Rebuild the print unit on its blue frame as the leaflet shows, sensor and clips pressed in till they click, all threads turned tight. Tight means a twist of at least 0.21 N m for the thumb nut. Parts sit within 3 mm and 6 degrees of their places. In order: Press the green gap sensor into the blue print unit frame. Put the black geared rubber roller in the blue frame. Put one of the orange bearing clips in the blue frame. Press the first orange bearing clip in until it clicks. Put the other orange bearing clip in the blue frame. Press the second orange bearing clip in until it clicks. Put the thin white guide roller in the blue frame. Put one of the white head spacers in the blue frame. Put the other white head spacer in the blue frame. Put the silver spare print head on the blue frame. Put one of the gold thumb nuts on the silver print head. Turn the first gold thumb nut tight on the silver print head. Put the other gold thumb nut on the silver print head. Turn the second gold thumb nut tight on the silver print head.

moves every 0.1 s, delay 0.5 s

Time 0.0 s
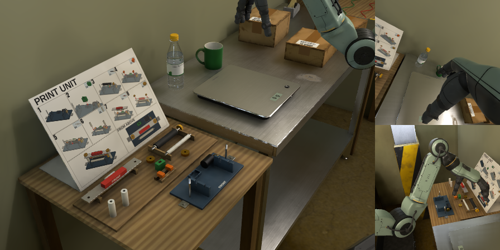C534 R550623576500600500445500584115t519487648i527625649m505626650r484626645e627631543

hold
R501500503 B500500502
R502500505500501500500 B500500505
R502500506 B500500510
R503500507500501500500 B500500515
R503500509500502500500 B500500518
R504500511500502500500 B500500518
R505500515501502500500 B500500517
R506500517501503500500 B500500515
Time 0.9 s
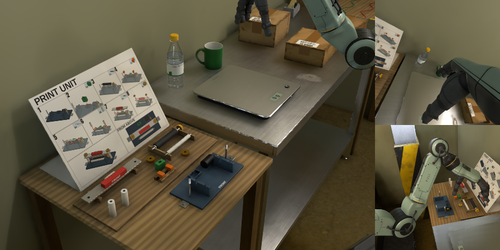C534 R550623576500600500445500584115t519487648i527625649m505626650r484626645e627631544

R506500516500503500500 B500500511
R505500514500502500500 B500500507
R505500512500502500500
R504500510500502500500
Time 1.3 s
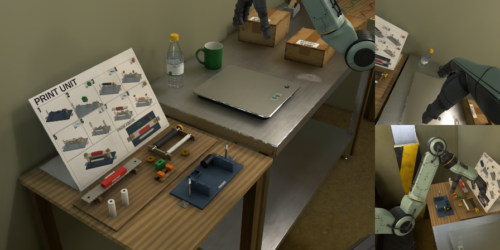C534 R548623571500600500443500582115t519487648i527625649m505626650r484626645e626631541

R503500509
R502500506500501500500
hold
R500500500
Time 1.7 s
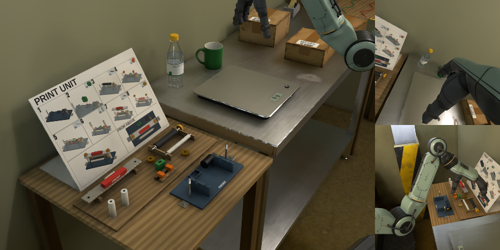C534 R549623573500600501443499582115t519487648i527625649m505626650r484626645e625631541

hold
hold
R513500511502500501500
R526501523503499502500
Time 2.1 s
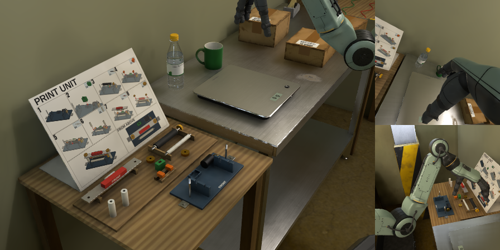C534 R550623576499600500445499584115t519487648i527625649m505626650r484626645e626631543

R534501530504499504500
R537501532506499505500
R538502532508499505500
R537502532508499505500
R537502532508499505500
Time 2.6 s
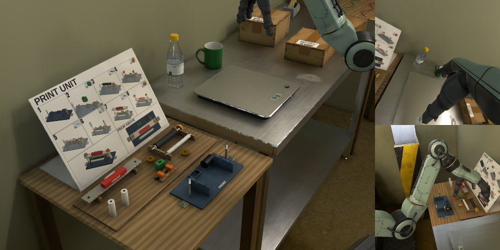C534 R554624579498600503445497583115t519487648i527625649m505626650r484626645e627633544

R538502533509499505500
R538502533510499506500
R538503532510499506500
R538503532509499506500
